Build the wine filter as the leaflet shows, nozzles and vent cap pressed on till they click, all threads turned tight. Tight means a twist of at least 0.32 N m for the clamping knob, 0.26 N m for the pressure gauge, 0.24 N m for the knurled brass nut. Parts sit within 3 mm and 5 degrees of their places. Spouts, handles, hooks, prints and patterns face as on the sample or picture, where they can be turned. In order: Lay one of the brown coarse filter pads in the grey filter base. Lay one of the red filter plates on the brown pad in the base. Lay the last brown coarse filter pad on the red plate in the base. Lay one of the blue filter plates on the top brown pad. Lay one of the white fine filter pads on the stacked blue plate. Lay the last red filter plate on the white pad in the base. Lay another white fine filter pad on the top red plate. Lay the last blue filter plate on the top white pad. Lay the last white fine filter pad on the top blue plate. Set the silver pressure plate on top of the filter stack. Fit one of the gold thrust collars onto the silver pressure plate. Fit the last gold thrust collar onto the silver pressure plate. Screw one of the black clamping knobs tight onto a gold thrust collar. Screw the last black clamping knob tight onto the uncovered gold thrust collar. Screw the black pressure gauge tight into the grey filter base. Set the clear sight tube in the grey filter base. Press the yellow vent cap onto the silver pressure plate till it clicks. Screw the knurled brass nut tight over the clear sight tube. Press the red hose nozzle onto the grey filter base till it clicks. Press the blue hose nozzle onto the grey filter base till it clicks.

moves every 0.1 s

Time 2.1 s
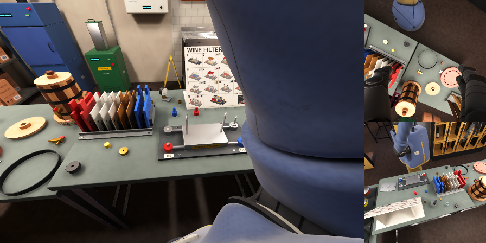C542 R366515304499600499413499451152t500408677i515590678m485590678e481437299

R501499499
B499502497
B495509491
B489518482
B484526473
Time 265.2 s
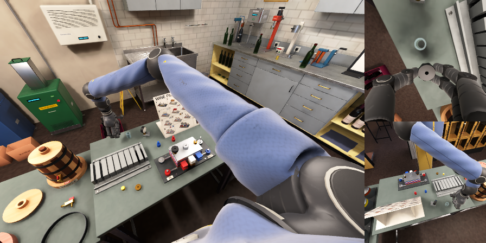C542 R386674413499600501511501401028t500475676i515527678m485524677e484544383

R547480485499486499500t500524490i500477492m500483494e543476518
R548483485499486500500t500527488i500475491m500480493e544476516
R549485486499486499500t500529487i500474490m500479492
R550486488499486499500
R550487489499487499500
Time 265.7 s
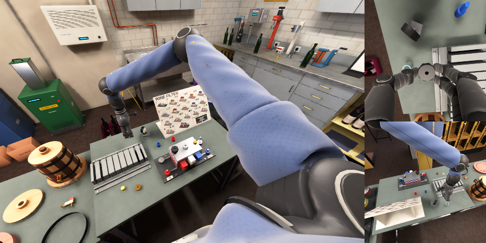C542 R412666406499600501537501407028t500475675i515527678m485523677e510530392

R550487488499487499500
R550487488499486499500e543482505
R550487488499486499500
R550488488499486499500
R549488489499486499500
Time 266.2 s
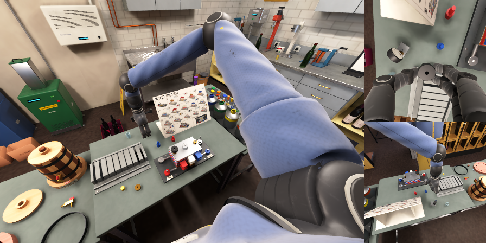C542 R440659399499600501560501420028t500475675i515527678m485523677e536520395

R550487489499487499500
R550487488499487499500e546487497
R549488488499486500500e551496497
R549488489500486499500e555508498
R550488489500487499500
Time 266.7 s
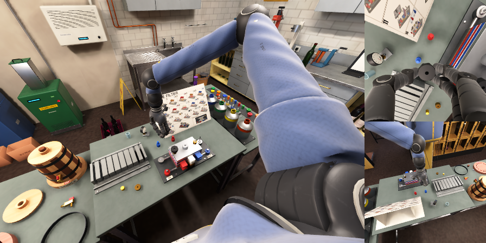C542 R468653394499600500579501438028t500475675i515527678m485523677e565516394

R550488489499487499500
R549488488499486499500
R548488488500486499500e550496486
R549489488500487499500e551498484
R549489487500487499500e552503482
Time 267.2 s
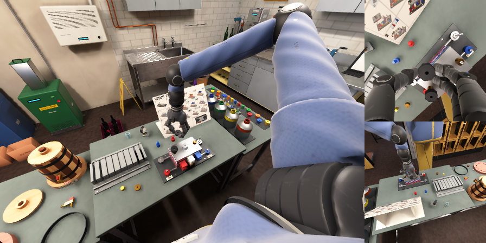C542 R495647388499600500592501461028t500475675i515527678m485523677e594515386

R549491487500487499500e552505479
R548493487500488499500e551507477
R540497489499490499500
R525504492499493499500
R512507496
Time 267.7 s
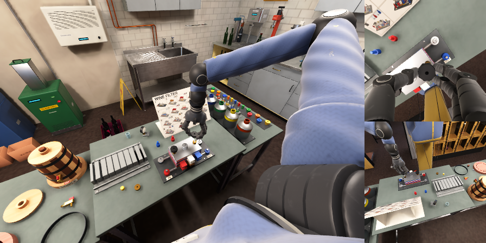C542 R518646382499600500598501481028t500475675i515527678m485523677e617519376

R503503498500499499500t500526489m500482493
Rt500520493i500479493m500486496
Rt500519493i500480493m500487496
hold
hold
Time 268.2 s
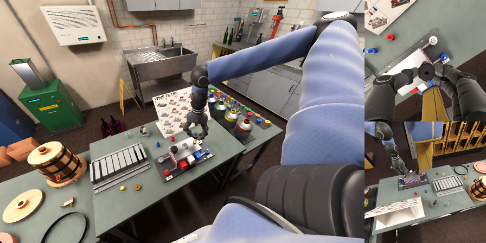C542 R519647382500600500598500482028t500475676i515527678m485524677e618520375

hold
hold
hold
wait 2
R499499499
hold
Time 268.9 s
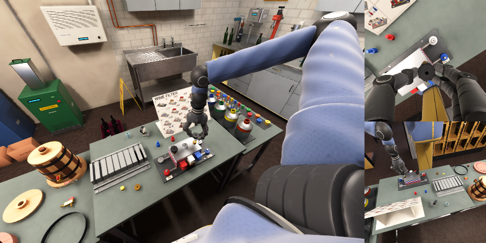C542 R519647382500600500598500482028t500475676i515527678m485524677e618520376

hold
hold
R498503496501500499500
R496508494501500497500
R497507496
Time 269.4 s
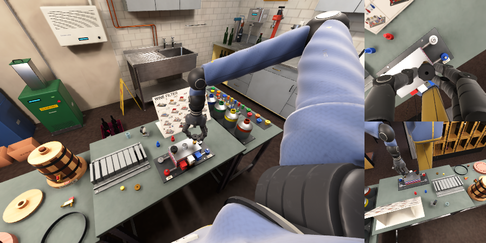C542 R518650381503600500598498482028t500475676i515527678m485524677e614520378

R498504498e501509502
R500501499e506514500
R501501500e506513500
R500502500e504509500
R499502499e502506500
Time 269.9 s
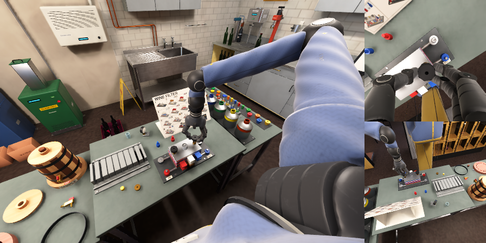C542 R518652381503600500598498482028t500475676i515527678m485524677e614524379

R499502498
R499502498
hold
hold
R500499499
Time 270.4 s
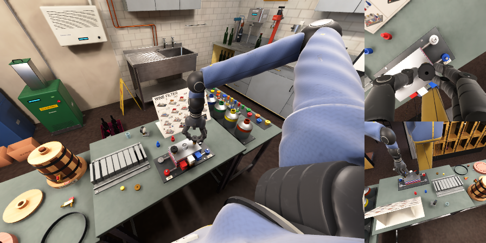C542 R518653381503600500598497482028t500475676i515527678m485524677e614525379

hold
hold
hold
R499499498
R499501498
R499503499
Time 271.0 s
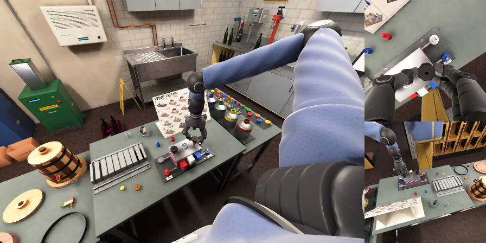C542 R518654381503600500598497482028t500475676i515527678m485524677e614525379

R499504499
R500498499
R499498499t500522492i500477492m500484495
Rm500485495
hold
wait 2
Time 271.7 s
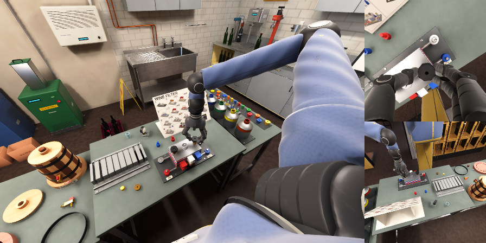C542 R518654381503600500598497482028t500475676i515527678m485524677e614526379

R499498499500503500500t500523491i500476491m500484495
R499498499500516501500t500520492i500479492m500486495
R499498499501530503500t500517495i500482494m500489497
R500498499501536502500t500513496i500485495m500492498e512506495
R500499499500537501500t500511497i500487496m500494498
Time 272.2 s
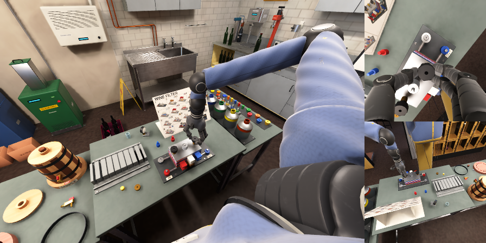C542 R518654381500600500580500440029t500474676i515527677m485524677e617528378

R499499499500537500500t500509497i500489496m500496499
R499499499500534500500t500506498i500492497m500497499e505502498
R499499499500521500500t500502499i500497499m500499500
Rt500499500i500501500m500501500
Rt500498500i500502500m500502500
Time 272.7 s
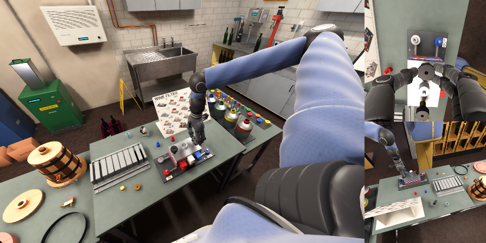C542 R518654382500600500550500414032t500472677i515528677m485525678e617528378

Rt500497500i500503500m500503500
Rt500496500i500504500m500504500
Rt500493500i500507500m500508500
Ri500504500
hold
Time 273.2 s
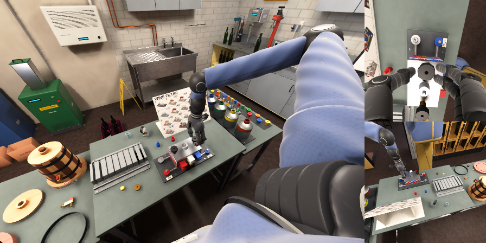C542 R518654382500600500551500414047t500465677i515535678m485533678e617528378

Rt500499500
Ri500500501
hold
R502498498
R515497495501494500500
R527496492501487500500
R529497491500484500500
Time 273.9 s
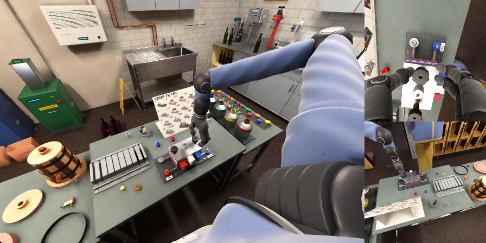C542 R525653380500600501559500419052t500460677i515535678m485534678e625530374

R523498491499484500500
R515498487500484500500t500509499
R508498482500484499500t500511499
R500498481500483499500t500508499e503500498
R493499481500482500500t500503499e498498501
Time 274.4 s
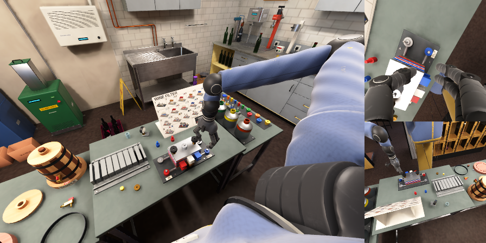C542 R532653374500600500580500440042t500470676i515535678m485534678e632533368

R488499487500483500500t500498500
R486500493499483500500t500496501
R484500499499483500500t500494501
R483500505500484500500t500493501
R484499513500485500500t500492501
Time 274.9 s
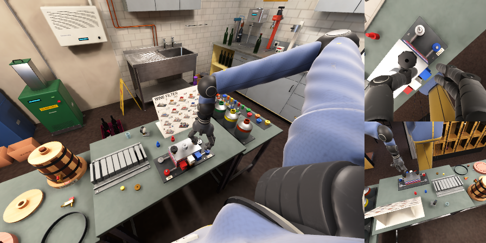C542 R526654372500600500595500468043t500469676i515535678m485534678e625530374

R487498520500485500500t500493501e489496506
R493498526501485500500t500493501e496496502
R500499527500485500500e503499498
R507499525500485500500t500502500
R512498521501485500500t500505500
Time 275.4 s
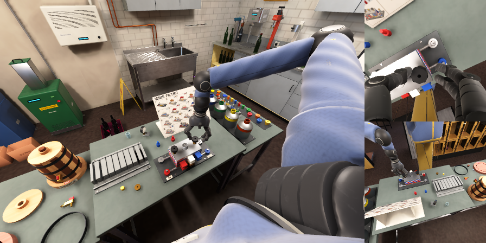C542 R524654385500600499600500498054t500458677i515535678m485534678e623528375

R515498514501485500500t500506500
R517498507501486500500t500508499
R518499498500490500500t500510499
R518499488500494499500t500511499
R513499480t500506499
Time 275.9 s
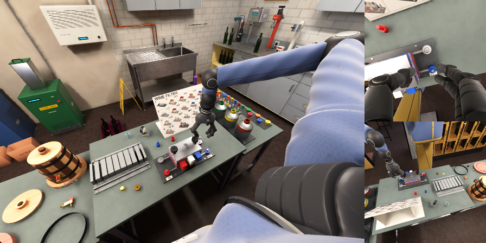C542 R533654388500600500598500518043t500469676i515535678m485534678e632532368

R506499477e509503494
R499499478t500496501e503500498
R493499480t500494501e497500502
R488500484t500493501e492499506
R484500489t500491501e488496509
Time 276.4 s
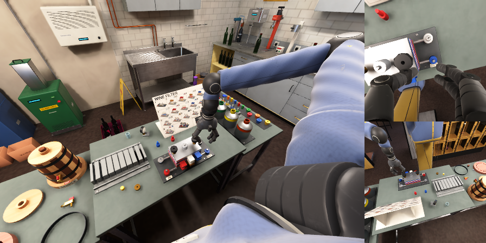C542 R532654378500600500598500520040t500472675i515535678m485534678e632532369

R480499495t500489502
R479499502t500490502
R481499511t500492502
R485499517
R493499519t500501500
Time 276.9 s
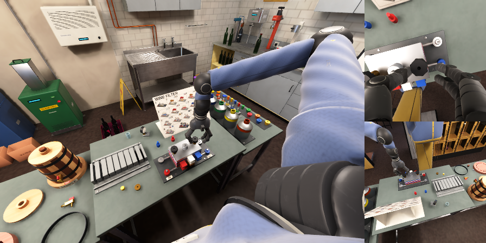C542 R523654381501600500598499520054t500458678i515535678m485534678e622529376

R499498517t500503499
R501498510t500505499
Rt500507499
Rt500508499
R500498499t500509499
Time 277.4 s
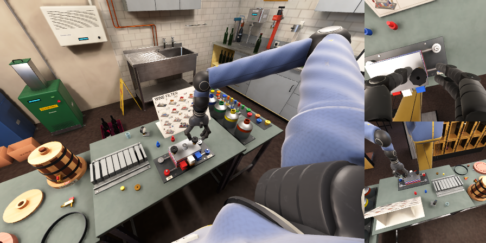C542 R523654386500600500598500520054t500458678i515535678m485534678e622529376

R501498500t500510498
R505498505t500510498e506500496
R509498510t500511498e510501494
R513498509e514504492
R516499504t500511498e515506491
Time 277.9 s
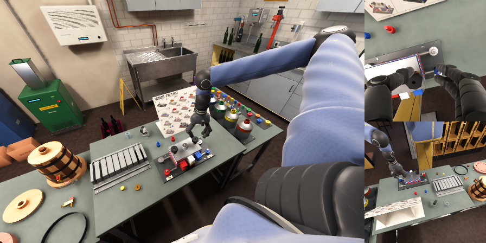C542 R526654390500600500598500519049t500463677i515535678m485534678e625529373

R517499497t500509498
R515498492t500506498
R508498493t500501499
Rt500498500
Rt500496501
